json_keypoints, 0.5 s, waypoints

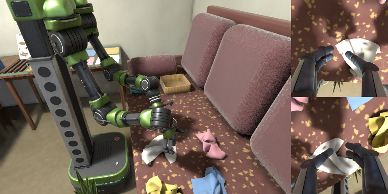R 489 -503 801, 10 -7 -99, -56 -83 0, 29, tips 0 -24 145, 12 23 146, -12 23 147. L 485 -330 800, 24 0 -97, 1 -100 0, 29, tips 0 23 145, 12 -23 146, -12 -23 146. Base. Camera 322 -1043 1454, 9 83 -55, 99 -14 -5
{"right": {"points": [476.3, -495.1, 920.5, 502.7, -482.7, 801.5, 475.0, -523.6, 801.4], "thumb": [0.0, -23.7, 145.4], "index": [11.5, 22.9, 146.5], "middle": [-11.5, 22.8, 146.6]}, "left": {"points": [456.2, -330.1, 916.9, 484.7, -354.2, 800.3, 484.4, -305.3, 800.3], "thumb": [0.0, 23.5, 145.3], "index": [11.5, -22.5, 146.3], "middle": [-11.5, -22.6, 146.4]}, "base": [0.0, 0.0, 0.000]}

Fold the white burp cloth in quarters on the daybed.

{"right": {"points": [493.8, -485.6, 860.4, 505.4, -475.0, 739.8, 484.9, -508.4, 741.3], "thumb": [0.0, -17.8, 144.1], "index": [11.5, 17.5, 145.3], "middle": [-11.5, 17.1, 145.4]}, "left": {"points": [470.0, -354.3, 858.4, 487.4, -365.6, 738.6, 489.3, -327.0, 741.5], "thumb": [0.0, 17.1, 144.5], "index": [11.5, -17.4, 146.0], "middle": [-11.5, -17.2, 145.2]}, "base": [0.1, 0.0, 0.000]}
